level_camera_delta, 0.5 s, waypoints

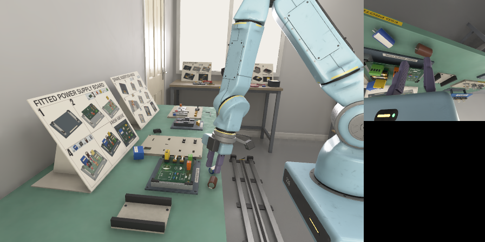R 110 331 599, -17 98 -10, 45 -1 -89, 33. Camera 383, 1 29 96, 100 -2 0

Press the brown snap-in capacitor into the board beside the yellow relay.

R493499498501586502500
